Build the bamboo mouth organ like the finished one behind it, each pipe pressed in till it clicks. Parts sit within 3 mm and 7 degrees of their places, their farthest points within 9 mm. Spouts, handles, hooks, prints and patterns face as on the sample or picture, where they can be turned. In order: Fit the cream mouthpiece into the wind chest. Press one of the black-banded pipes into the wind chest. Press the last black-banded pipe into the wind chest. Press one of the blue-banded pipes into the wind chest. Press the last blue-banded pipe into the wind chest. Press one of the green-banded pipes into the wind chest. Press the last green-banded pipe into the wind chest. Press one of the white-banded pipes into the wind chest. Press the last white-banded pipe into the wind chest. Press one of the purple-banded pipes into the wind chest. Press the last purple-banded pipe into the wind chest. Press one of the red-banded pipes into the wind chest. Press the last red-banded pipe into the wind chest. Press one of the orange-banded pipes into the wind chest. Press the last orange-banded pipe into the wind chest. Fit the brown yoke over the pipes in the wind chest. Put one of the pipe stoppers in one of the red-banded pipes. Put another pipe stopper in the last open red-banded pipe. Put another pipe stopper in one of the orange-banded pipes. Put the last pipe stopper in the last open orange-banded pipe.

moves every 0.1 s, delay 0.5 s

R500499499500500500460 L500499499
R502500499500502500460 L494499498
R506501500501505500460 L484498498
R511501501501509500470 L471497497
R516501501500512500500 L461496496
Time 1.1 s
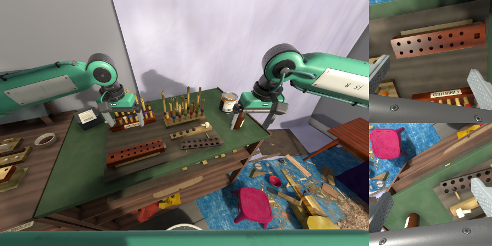C543 R555581329500600499400500498110e640538295 L441589339500600499400500499110e359544296

R520502502500515500500 L453495496
R521503503500516500500 L448495496
R522503504500517500500 L447495496e480505463
R522503504500517500500 L447495496e483503464
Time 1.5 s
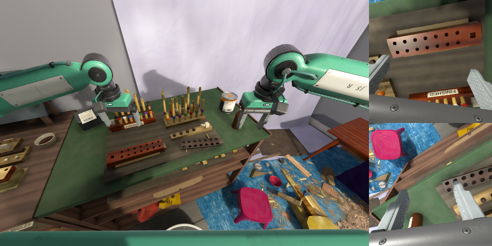C543 R556581330500600500400500503052e641538294 L436588339500600499400500499110e357545293

R523503503500517500500 L449495496
R523503503500517500500 L451495496
R523503504500517500500 L455495496
R522503504500516500500 L463496497
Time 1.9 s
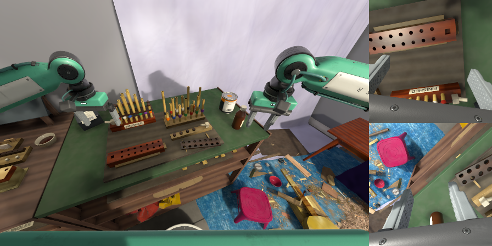C543 R565582332500600500403500525050e645541288 L415587337500600499400500499110e348548279

R522503503500516500500 L472497498
R521503503501515500500 L480498498
R519503503501514500500e504501490 L489498498
R516502502500512500500e503499492 L496499498
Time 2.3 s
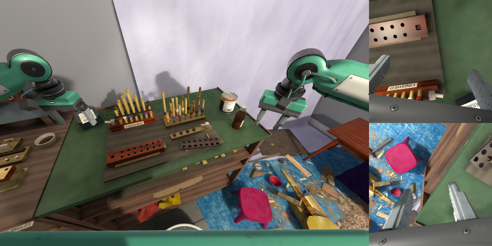C543 R575584334500600500413500549050e650543282 L393585336500600499400500499110e341550263

R512501501500509500500
R508501501500506500500
R505500500500504500500
hold
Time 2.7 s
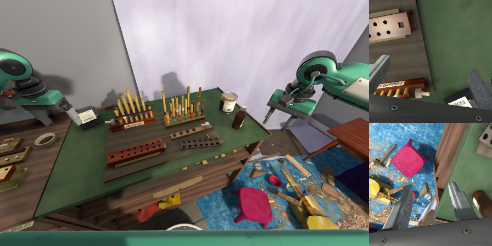C543 R584586336500600500427500569050e653546276 L382584336500600499400500499110e339552256

hold
hold
hold
hold
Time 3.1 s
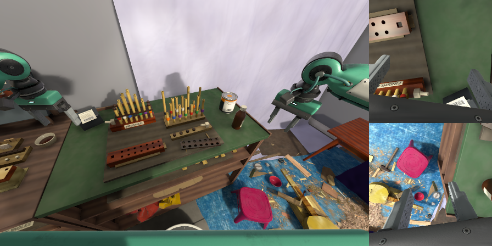C543 R589586337500600500436500577050e654546272 L381584335500600499400500499110e339552256

R500499498 L501498498
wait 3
L500499499 B501500505
B503500517
R500499499 B505501533
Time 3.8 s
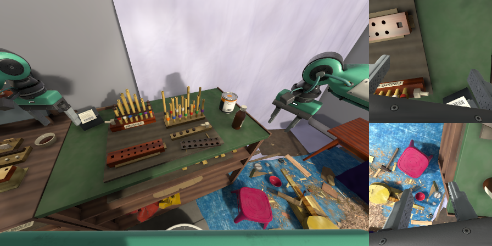C543 R589586337500600500437500578050e654546272 L381584335500600499400500499110e339552256

B507502548
B509502559
B510502565
B510502568
B509502566
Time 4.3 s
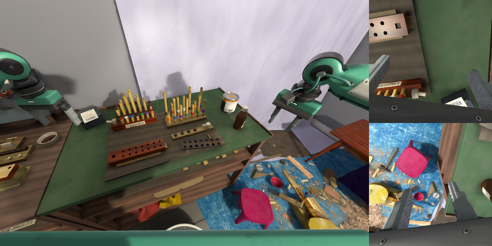C543 R589586337499600500437500578050e654546272 L381583335499600499400499499110e339552256

B508502560
B507502549
B505501534
B503500518
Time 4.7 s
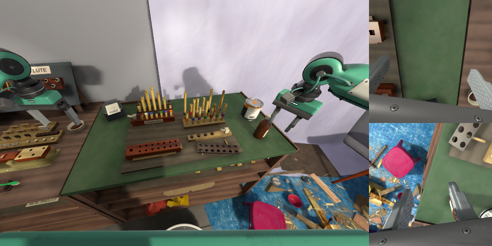C543 R589586337500600500437500578050e655546272 L381584335500600499400500499110e339552256

hold
hold
hold
hold
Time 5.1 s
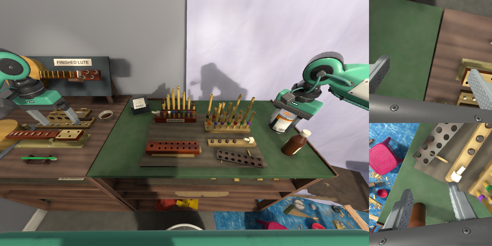C543 R589586337500600500437500578050e655546272 L381584335500600499400500499110e339552255

hold
R502494503500501500491
R505489507500502500500
R508490514500505500500
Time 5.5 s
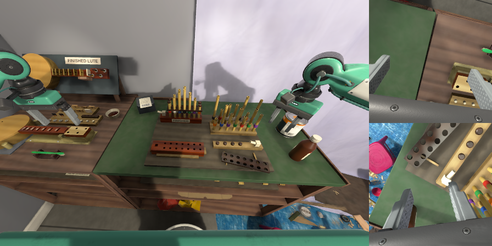C543 R589586337500600500437500578050e654546272 L381584335500600499400500499110e339552256

R511497521500509500500
R513508524500511500500
R513518524500512500500
R512529522501514500500
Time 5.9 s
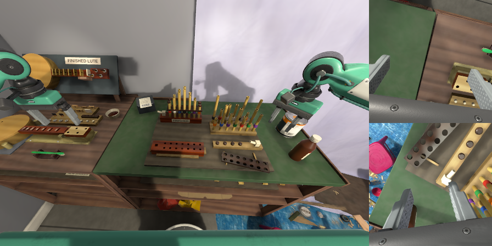C543 R589585337500600500437500578046e654546272 L381584335500600499400500499110e339552256

R511538519501516500500
R509539515501516500500e498508506
R507537512500514500500e498506506
R505539508500514500500
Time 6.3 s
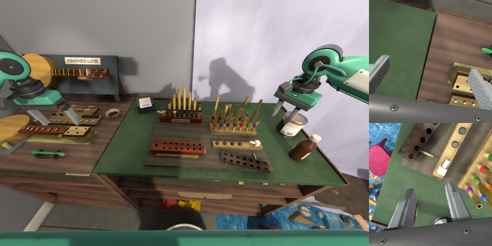C543 R593585346500600499447500585041e653545276 L381584335500600499400500499110e339552256

R502543504501515499500
R501544502501516499500
R501542500500515500500
R501537500500512500500
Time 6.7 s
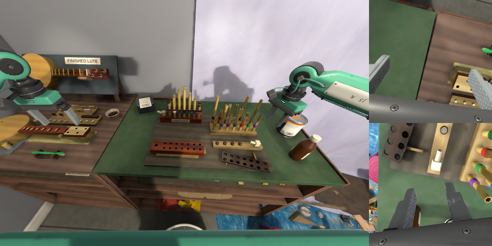C543 R598600355499600500467500595041e652549279 L381584335500600499400500499110e339552256

R500530499501508500500
R500522499501504500500
R500514499e499502503
R500507499e498499504
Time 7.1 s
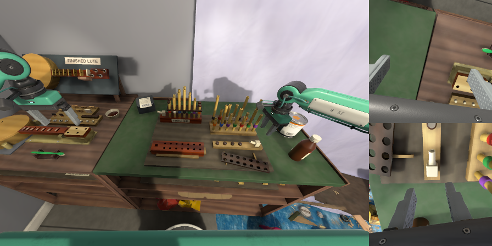C543 R599618358500600500489500599041e651554281 L381584335500600499400500499110e339552256

hold
hold
hold
R502502500
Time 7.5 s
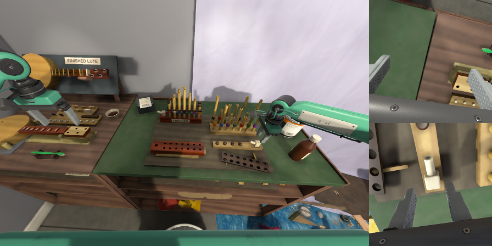C543 R599632358500600500503500600041e651558282 L381584335500600499400500499110e339552255

R503507502
R503515502
R501521500
R500520499
R500516499
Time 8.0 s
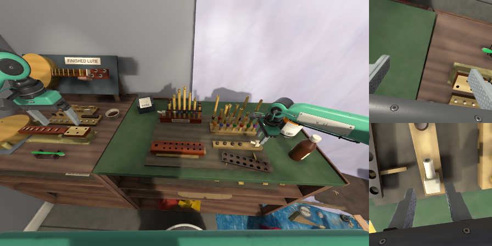C543 R599634358500600500503500600041e650558282 L381584335500600499400500499110e339552256

R500509499
hold
R500499499
hold
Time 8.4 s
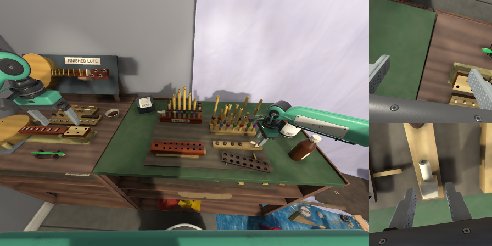C543 R600641359500600500503500600041e650560284 L381584335500600499400500499110e339552256

R500499499500500500460
hold
hold
hold
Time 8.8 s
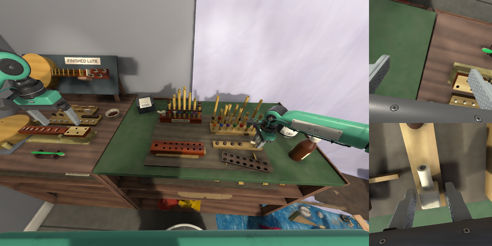C543 R600645359500600500503500600041e649561284 L381584335500600499400500499110e339552256

hold
hold
R500497499
R500490498
R500483498
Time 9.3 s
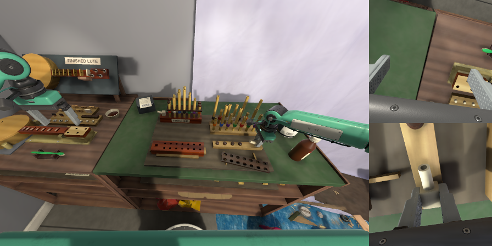C543 R600645359500600500503500600024e649561284 L381584335500600499400500499110e339552256

R496482499
R490483499
R478485498
R466486497e491494517
R456486497e487493523
R450486496e484495526
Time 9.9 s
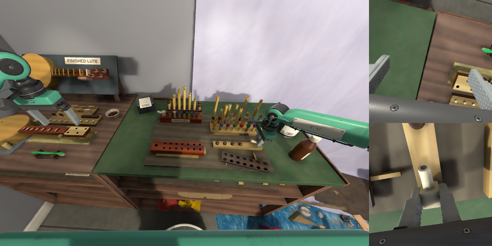C543 R600642358500600500502500600024e650560284 L381584335500600499400500499110e339552255

R449487496e481497528
R449488496e479498529
R449489496e476497530
R448491497500500501500e473497531
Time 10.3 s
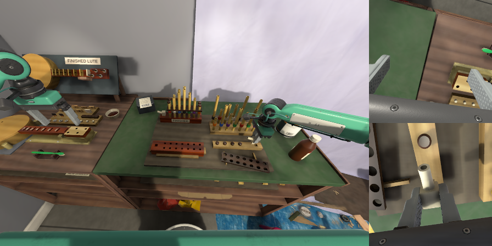C543 R591635358500600500503500600024e648558287 L381584335500600499400500499110e339552256

R448494498e469498532
R448496498
R448497498
R448497498
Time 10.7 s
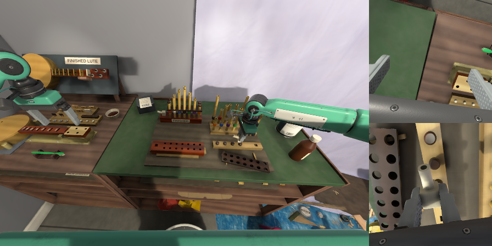C543 R569630356501600500503500600024e640556299 L381584335500600499400500499110e339552256

R448497498
R448497498
R448498498e456498524
R449498498e454500522
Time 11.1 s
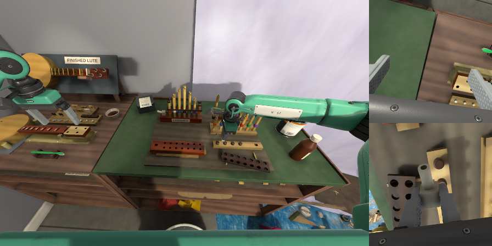C543 R546626355500600500503500600024e627554312 L381583335500600499400500499110e339552256

R449498498e453502519
R449499497
R448499498
R448499498
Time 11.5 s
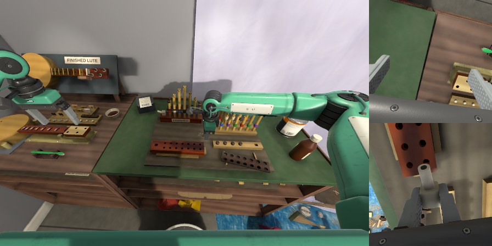C543 R523626355500600500503500600024e610555324 L381583335500600499400500499110e339552255

R448500497
R449501497
R452503498
R456504498
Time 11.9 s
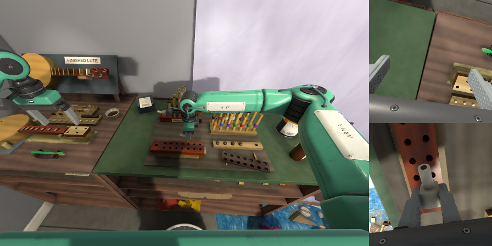C543 R500625354501600500503500600024e589555332 L382583335500600499400500499110e340552255

R464506498
R473508498
R485509499500500501500
R494509499
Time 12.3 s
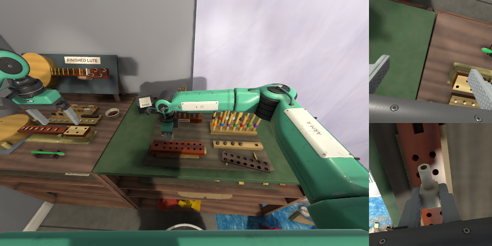C543 R477626353500600500503500600024e568557336 L382583335500600499400500499110e340552255

R499506499
hold
hold
hold
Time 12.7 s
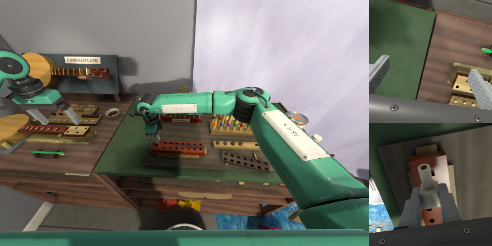C543 R460629353500600500503500600024e551560335 L382583335500600499400500499110e340551256

hold
hold
hold
R502499499
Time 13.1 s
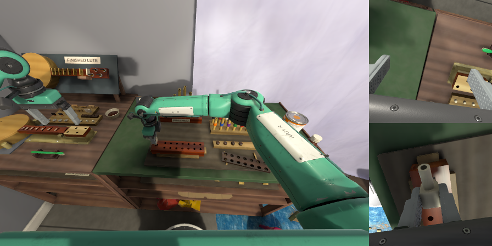C543 R458632353500600500503500600024e549562335 L382583335500600499400500499110e340551256

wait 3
R502503499500500499500
R503508499
R503506499
hold
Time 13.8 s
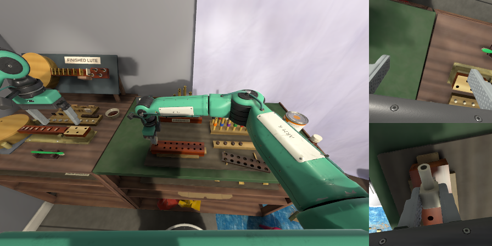C543 R458632353500600500503500600024e549562335 L382583335500600499400500499110e340551256

hold
R501499499
hold
R501500499
hold
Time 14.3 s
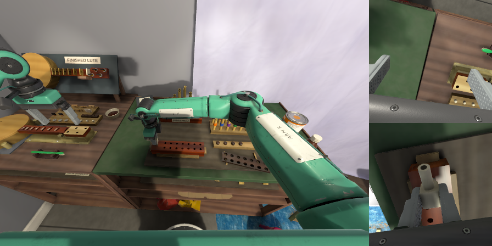C543 R459634353501600500503500600024e549563335 L382583335500600499400500499110e340551256

R501501499
R501502499
R501504499
R501504499
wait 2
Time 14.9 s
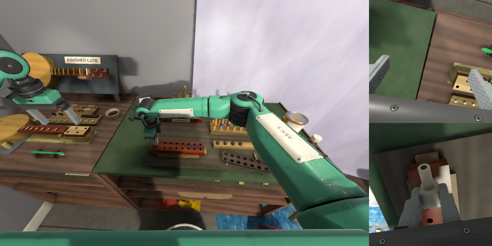C543 R459635353501600500503500600024e549563335 L382583335500600499400500499110e340551256

hold
R502504499500499500500
R502508499
R501510499
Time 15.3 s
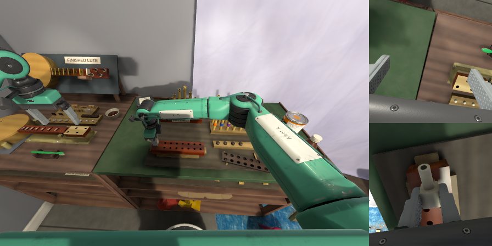C543 R459636353501600500503500600024e549564335 L382583335500600499400500499110e340551256

R501511499
R501512499
R502516499
hold
hold
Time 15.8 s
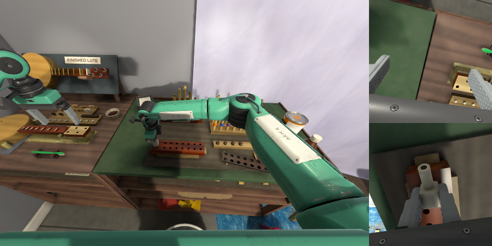C543 R459638353501600500502500600024e549565335 L382583335500600499400500499110e340552256

R502509499
R502503499
R502502499
hold
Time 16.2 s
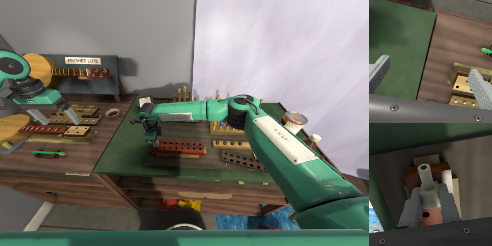C543 R459640354501600500502500600024e548566336 L382583335500600499400500499110e340552257

hold
hold
R501499499
hold
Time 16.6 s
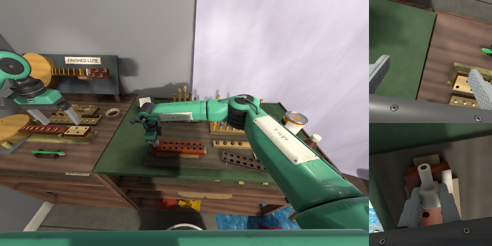C543 R459640353501600500502500600024e548566335 L382583336500600499400500499110e340552256

hold
hold
R501499499500500500510
R501500499500500500508
